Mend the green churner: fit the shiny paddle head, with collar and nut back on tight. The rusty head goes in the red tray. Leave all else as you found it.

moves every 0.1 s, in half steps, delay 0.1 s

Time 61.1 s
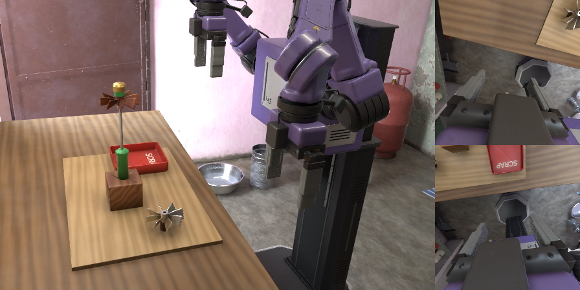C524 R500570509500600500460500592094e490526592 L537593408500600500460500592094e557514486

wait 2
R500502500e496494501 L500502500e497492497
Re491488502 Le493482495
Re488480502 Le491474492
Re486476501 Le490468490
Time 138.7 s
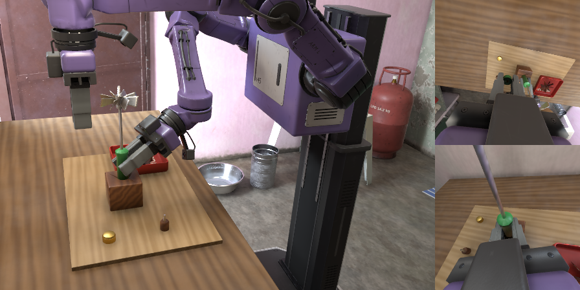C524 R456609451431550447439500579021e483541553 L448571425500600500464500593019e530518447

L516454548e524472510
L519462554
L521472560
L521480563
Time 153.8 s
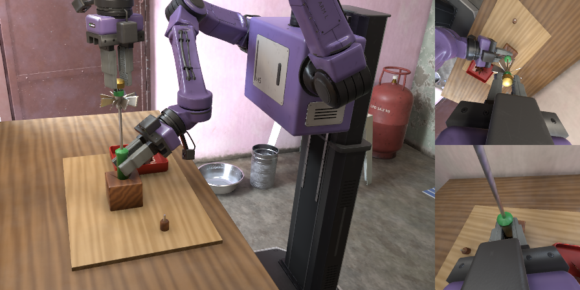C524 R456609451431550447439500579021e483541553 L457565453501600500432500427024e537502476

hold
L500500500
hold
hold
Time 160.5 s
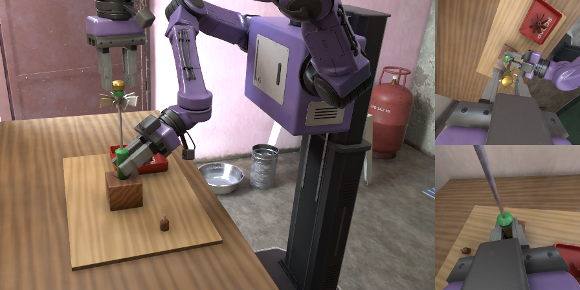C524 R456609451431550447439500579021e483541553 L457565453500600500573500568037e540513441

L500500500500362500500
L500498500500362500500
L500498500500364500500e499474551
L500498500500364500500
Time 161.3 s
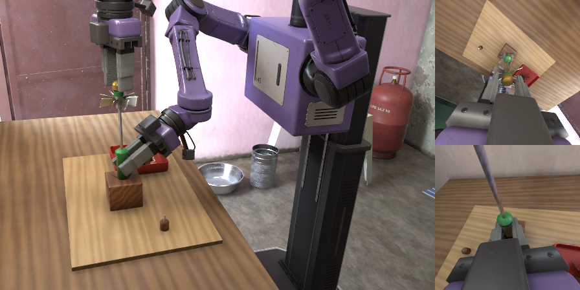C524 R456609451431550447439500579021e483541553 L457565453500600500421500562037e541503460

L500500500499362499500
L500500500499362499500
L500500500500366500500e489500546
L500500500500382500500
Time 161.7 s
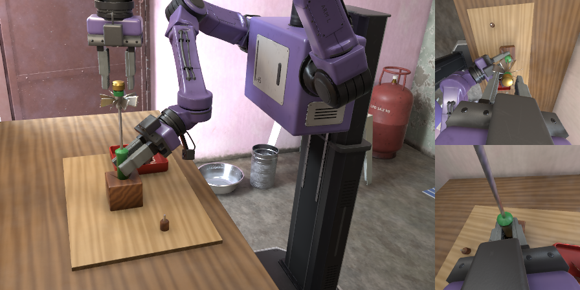C524 R456609451431550447439500579021e483541553 L457565453500600500402500480037e538501471

L500500500500406500500
L500500500500442500500
hold
hold
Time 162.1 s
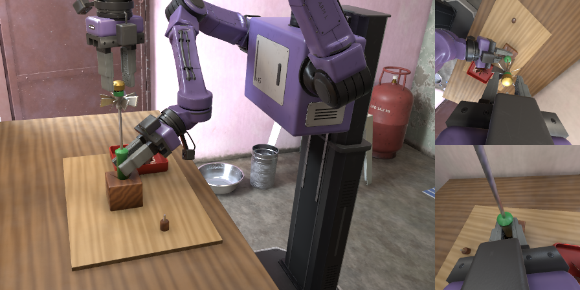C524 R456609451431550447439500579021e483541553 L457565453500600500433500426037e537502477

hold
L500500500500500500463
hold
hold
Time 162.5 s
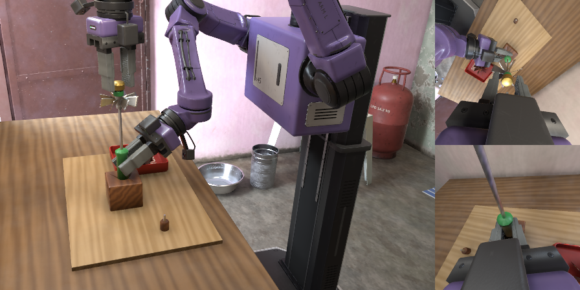C524 R456609451431550447439500579021e483541553 L457565453500600500435500424024e537502477

hold
L501500501500506500500
L501500501500528500500
L501500501500556500500
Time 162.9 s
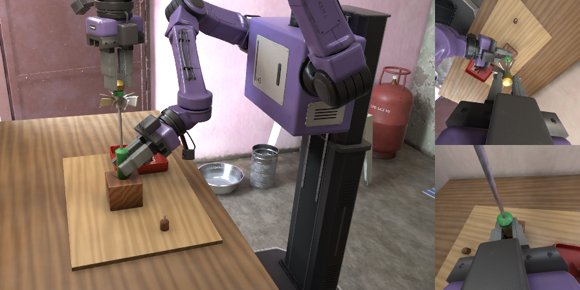C524 R456609451431550447439500579021e483541553 L457565453500600500431500428024e537502477

L500500500500590500500
L500500500500616500500
L500500500500632500500
L500500500500636500500e511504442
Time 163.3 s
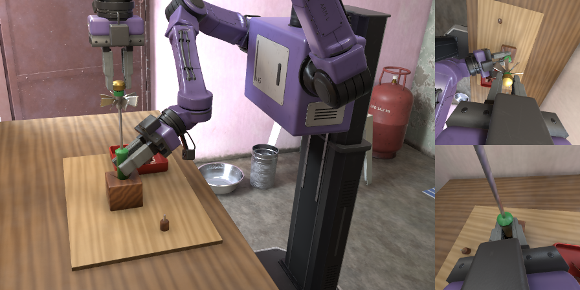C524 R456609451431550447439500579021e483541553 L457565453500600500403500474024e538501473

L500500500500636500500
L500500500500636500500
L500500500501638499500
L500500500501638499500e506520439
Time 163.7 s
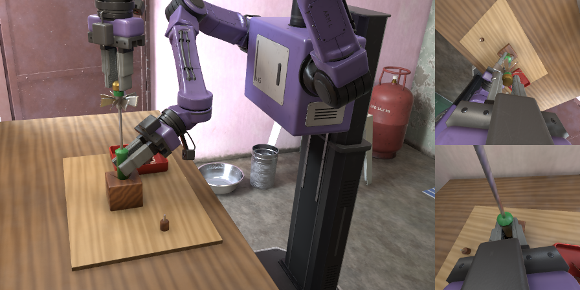C524 R456609451431550447439500579021e483541553 L457565453500600500424500565024e541503460

L500500500501638499500
L501500501500636500500
L501500501500636500500
L501500501500636500500e498532446
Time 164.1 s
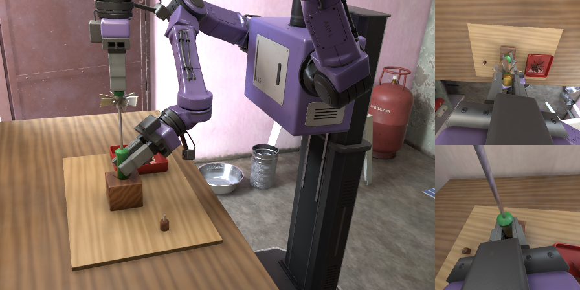C524 R456609451431549447439500579021e483541553 L457565453500600500499500600024e541507450

L500500500500638500500
L500500500500638500500
L500500500500638500500
L501500501500636500500e492538460
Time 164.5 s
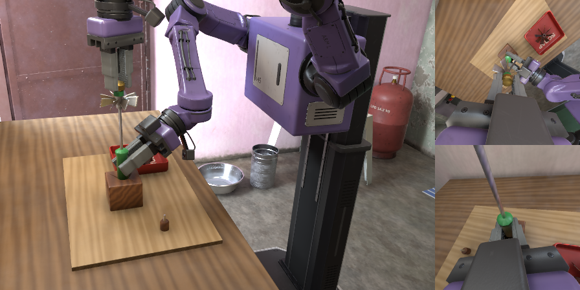C524 R456609451431550447439500579021e483541553 L457565453500600500576500565024e540513441

L500500500500636500500
L500500500500636500500
L500500500500638500500e489540469
L501500501500638500500
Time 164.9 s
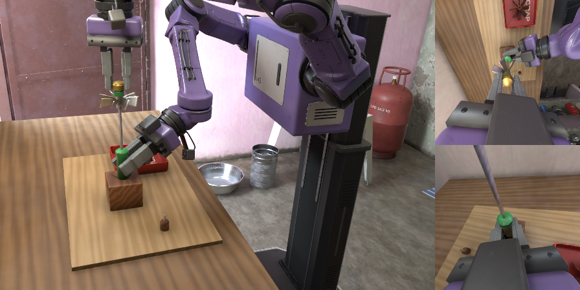C524 R456609451431550447439500579021e483541553 L457565453500600500599500486024e539520435

L501500501500638500500
L500500500500636500500e486542477
L500500500500636500500
L500500500500638500500
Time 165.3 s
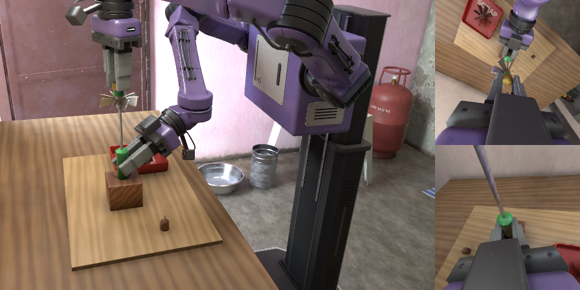C524 R456609451431550447439500579021e483541553 L457565453500600500562500422024e537526432

L500500500500638500500
L501500501500638500500e483542485
L501500501500636500500
L501500501500634500500
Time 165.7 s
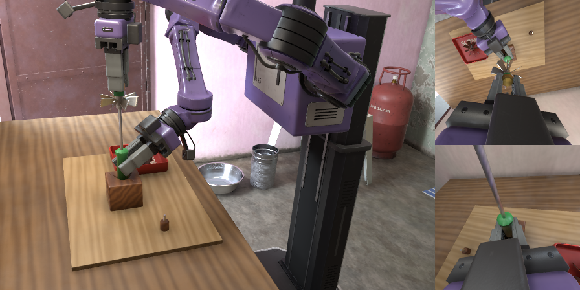C524 R456609451431550447439500579021e483541553 L457565453500600500481500402024e535533429

L500500500500618500500
L499500501500596500500
L499500501500558500500e490520498
hold
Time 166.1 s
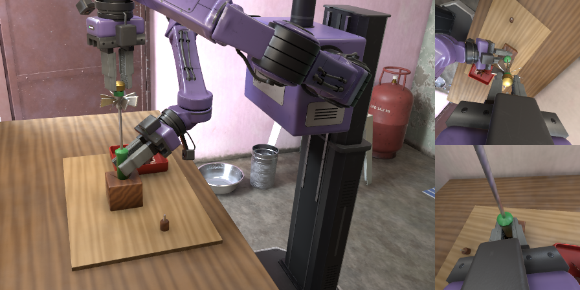C524 R456609451431550447439500579021e483541553 L457566453500600500420500440024e532540427

L501500501500506500500
hold
hold
L500500500500500500513
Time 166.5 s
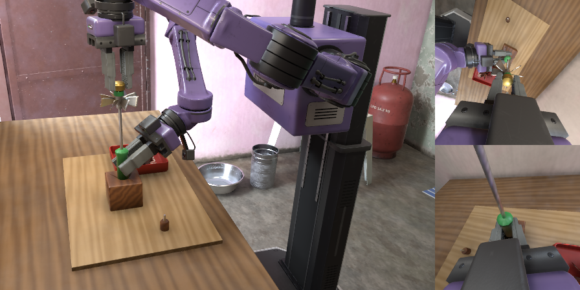C524 R456609451431549447439500579021e483541553 L457566453500600500418500442024e531540427

hold
hold
hold
L500500500500494500500
L500500500500474500500
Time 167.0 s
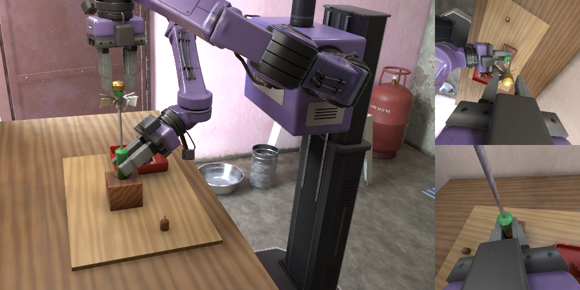C524 R456609451431550447439500579021e483541553 L457566453500600500418500442037e532540427

L500498500500446500500
L500498500500410500500
L500498500500384500500e514468506
L500500500500368500500
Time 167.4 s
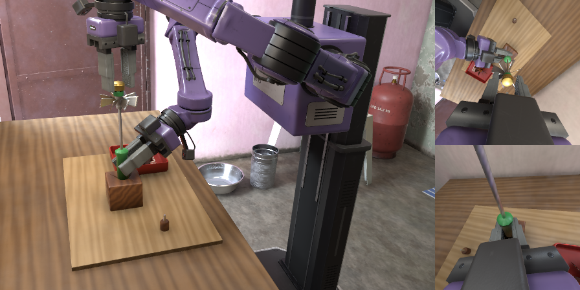C524 R456609451431550447439500579021e483541553 L457566453500600500438500421037e533538428

L499500501500364500500
L499498501500364500500e515460513
L500498500500364500500
L501500501500364500500
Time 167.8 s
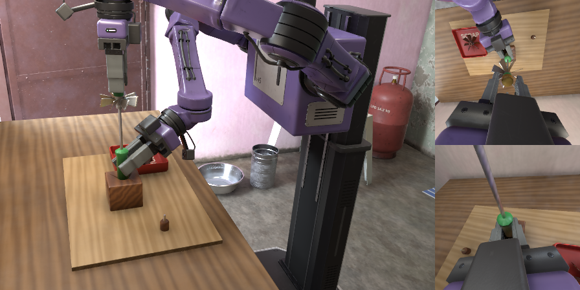C524 R456609451431550447439500579021e483541553 L457566453500600500527500404037e536529430

L500500500500364500500e515462519
L500500500500364500500
L500498500500364500500e511466523
L500498500500364500500
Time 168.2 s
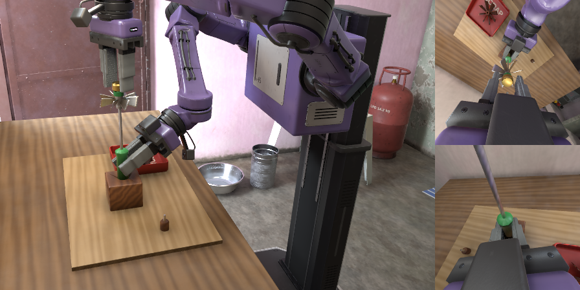C524 R456609451431550447439500579021e483541553 L457566453500600500591500458037e538522434

L500500500499364499500
L500500500500364500500e509460533
L500500500500364500500
L501500501500364500500e508466534
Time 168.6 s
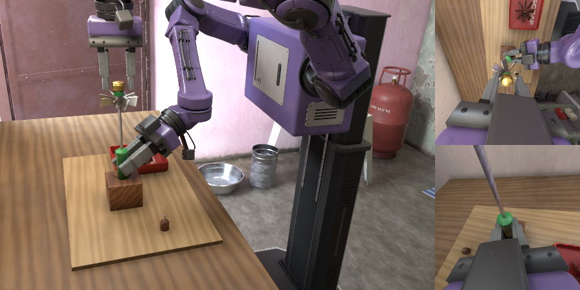C524 R456609451431550447439500579021e483541553 L457566453500600500591500541037e540515440

L500500500500364500500
L500500500500364500500
L500498500500364500500e503468547
L500498500500364500500
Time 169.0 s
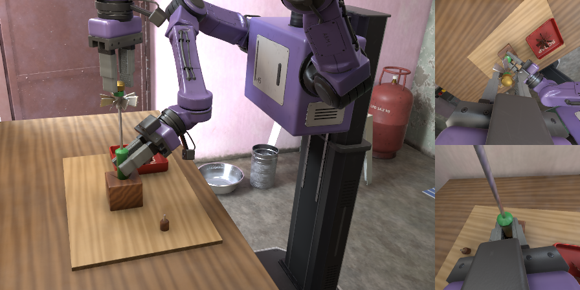C524 R456609451431550447439500579021e483541553 L457566453500600500529500596037e541509448

L500498500500364500500
L500500500500364500500e496474554
L500500500500364500500
L500500500500364500500
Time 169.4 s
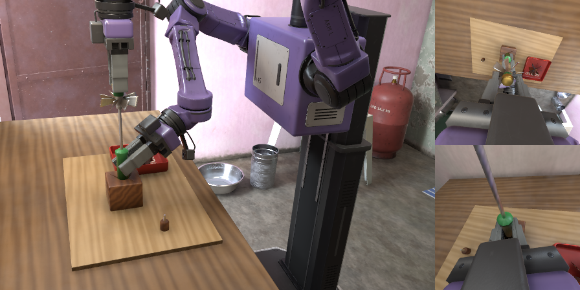C524 R456609451431550447439500579021e483541553 L457566453500600500447500585037e541504457

L500500500500364500500
L499500501500364500500e492490552
L499500501500364500500
L500498500500364500500
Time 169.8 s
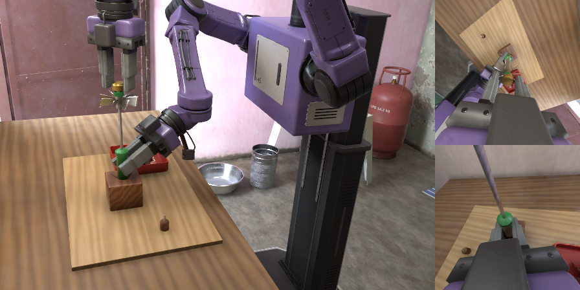C524 R456609451431550447439500579021e483541553 L457566453500600500401500515037e539502467

L501500499500366500500
L500500500500382500500
L500500500500406500500
L500500500500442500500
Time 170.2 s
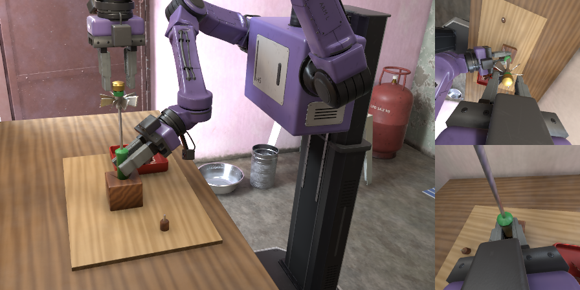C524 R456609451431550447439500579021e483541553 L457566453500600500420500440037e537501476

L500500500
hold
hold
L501500501500502500463
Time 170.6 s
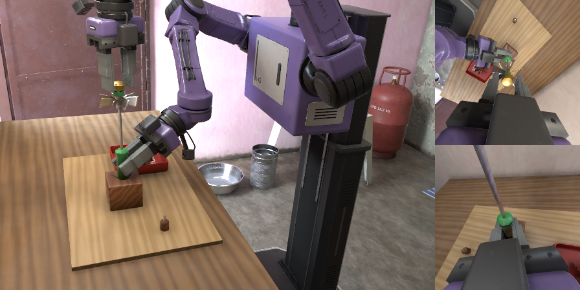C524 R456609451431550447439500579021e483541553 L457566453500600500432500426037e537502477

hold
L500500500500500500500
hold
L500500500500504500500
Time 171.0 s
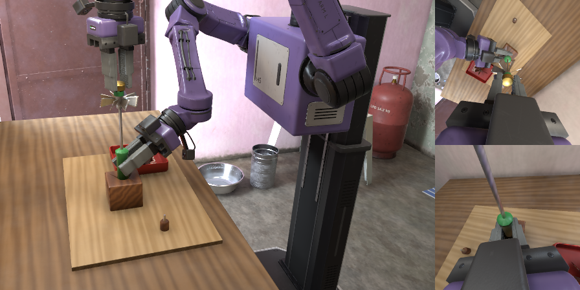C524 R456609451431550447439500579021e483541553 L457566453500600500432500427024e537502477

L500500500500526500500
L500500500500554500500
L500500500500590500500
L500500500500618500500e512500452
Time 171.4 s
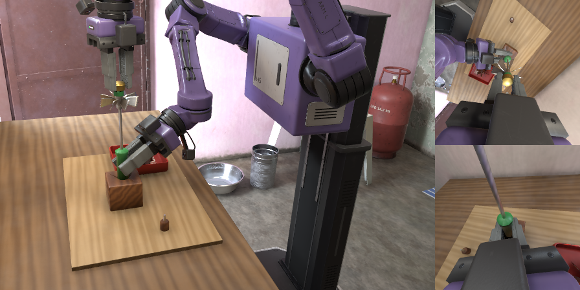C524 R456609451431550447439500579021e483541553 L457566453500600500418500442024e538501475

L500500500500632500500
L500500500500636500500
L500500500500636500500
L500500500500638500500e510512438
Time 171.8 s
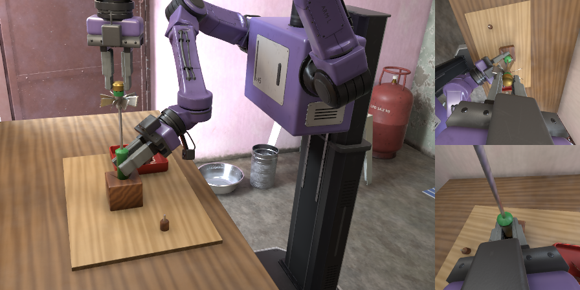C524 R456609451431550447439500579021e483541553 L457566453500600500400500509024e539502467

L500500500501638499500
L500500500501638499500
L500500500501636499500
L501500501501636499500
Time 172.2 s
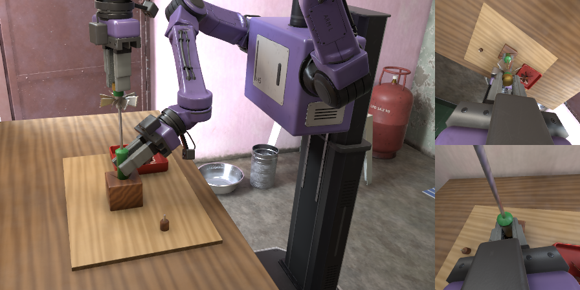C524 R456609451432550447439500579021e483541553 L457566453500600500451500587024e541505455

L501500501500636500500e500530442
L500500500500638500500
L500500500501638499500
L500500500501638499500
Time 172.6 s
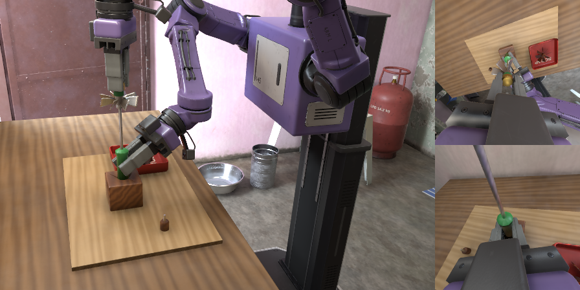C524 R456609451431550447439500579021e483541553 L457566453500600499535500594024e541511445

L500500503500636500500
L500500503500636500500e492540457
L501500501500638500500
L500500500501638499500
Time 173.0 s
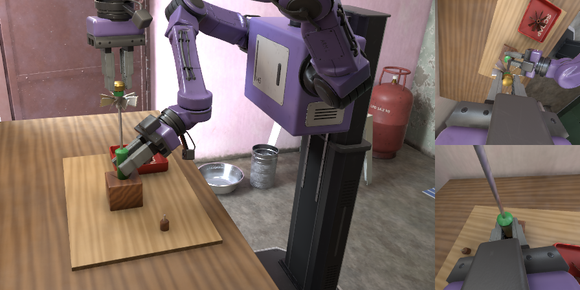C524 R456609451431550447439500579021e483541553 L457566453500600499594500535024e539517438

L500500500501638499500
L500500500501636499500e489542471
L501500501500636500500
L500500500500636500500
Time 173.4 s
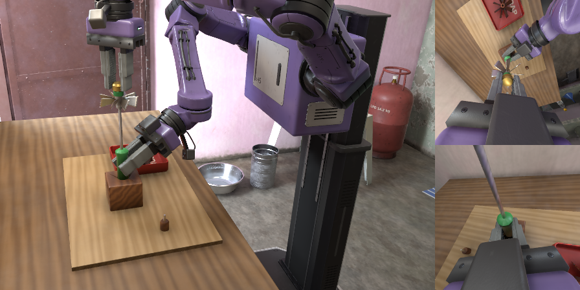C524 R456609451432550447439500579021e483541553 L457566453500600500592500461024e538522434

L500500500500638500500
L501500501501638499500e485542481
L501500501501638499500
L500500500501636499500
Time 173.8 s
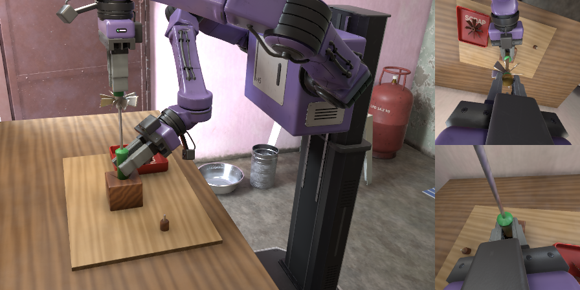C524 R456609451431550447439500579021e483541553 L457566453500600500531500405024e536529430

L500500500500636500500
L500500500500634500500e483542491
L501500501500618500500
L500500500500596500500
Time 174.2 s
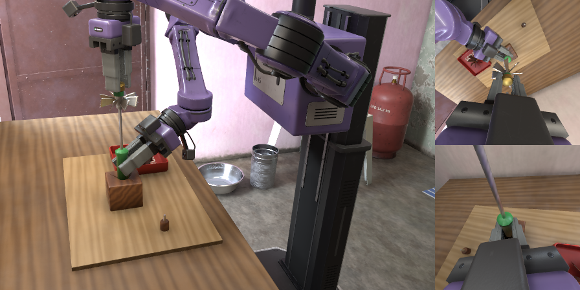C524 R456609451431550447439500579021e483541553 L457566453500600500440500420024e532539427

L500500500500558500500
hold
L500500503500506500500
hold
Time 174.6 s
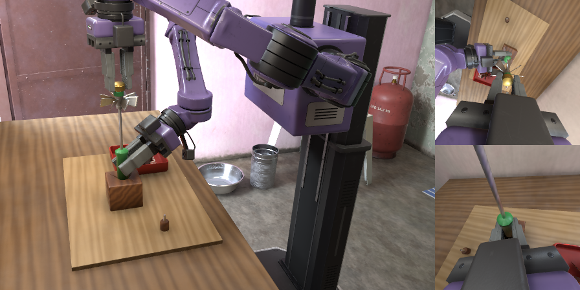C524 R456609451431550447439500579021e483541553 L457566453500600500417500445024e531540427

hold
L500500500
hold
L500500500500500500513
hold
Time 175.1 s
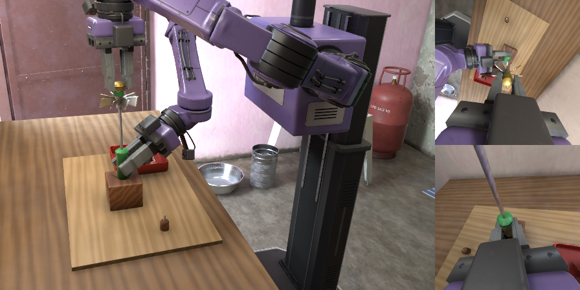C524 R456609451431550447439500579021e483541553 L457566453500600500417500445026e531540427

hold
hold
L500500500500486500500
L500500500500460500500
L500500500500426500500
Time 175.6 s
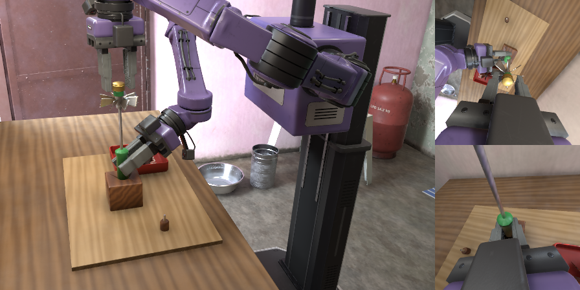C524 R456609451431550447439500579021e483541553 L457566453500600500417500444037e531540427

L500498500500394500500e513472505
L500498500500374500500
L500498500500364500500
L500500500499362501500e515462510
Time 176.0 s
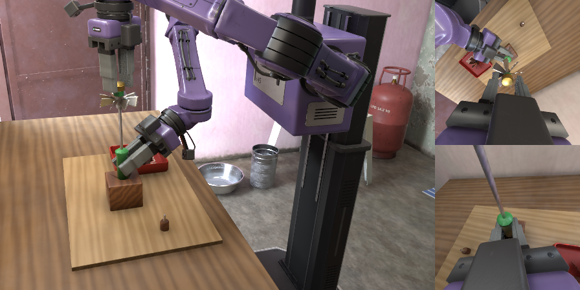C524 R456609451431550447439500579021e483541553 L457566453501600500472500404037e534533429

L500500500499362501500
L501500501500362500500
L500498500500362500500
L500498500500362500500e514462520
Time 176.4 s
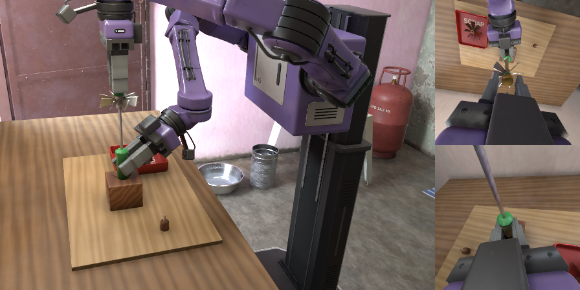C524 R456609451431550447439500579021e483541553 L457566453500600500546500411037e536528431

L500500500500364500500
L500500500500364500500
L500500500500362500500e511462529
L500498500500362500500
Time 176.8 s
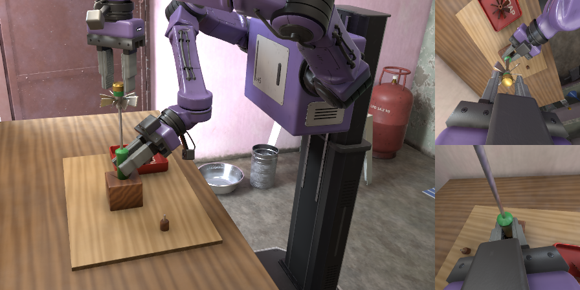C524 R456609451431550447439500579021e483541553 L457566453500600500599500487037e539519436

L500500500500362500500
L500498500500362500500e508462537
L500500500499362499500
L500500500499362499500
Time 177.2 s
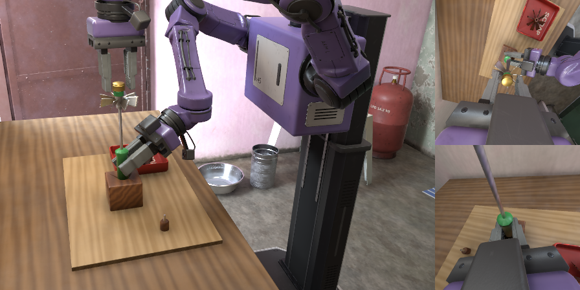C524 R456609451431550447439500579021e483541553 L457566453500600500574500568037e541512443

L500500500500362500500e503468544
L499498501499362501500
L500498500500364500500
L500500500500364500500e497474552
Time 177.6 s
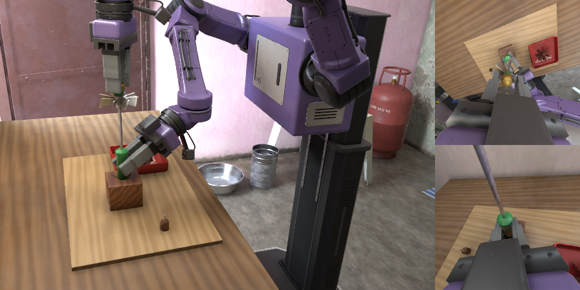C524 R456609451431550447439500579021e483541553 L457566453500600500507500600037e541508449

L500500500500362500500
L500500500500362500500
L500500500500362500500
L500498500500362500500e493488554
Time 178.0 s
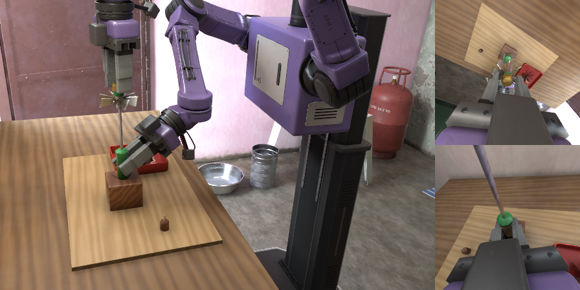C524 R456609451431550447439500579021e483541553 L457566453500600500428500570037e541503459

L500500500500362500500
L500500500500362500500
L500500500500364500500
L499500501500374500500
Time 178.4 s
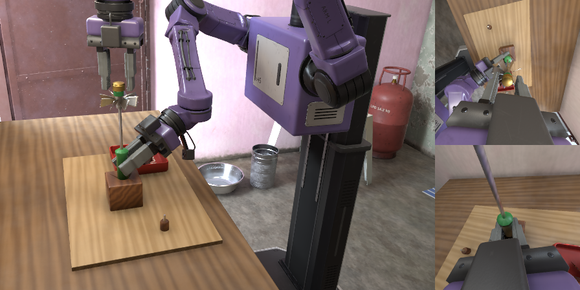C524 R456609451431550447439500579021e483541553 L457566453500600500402500480037e538501472

L499500501500392500500
L500500500500422500500
L500500500500458500500
hold
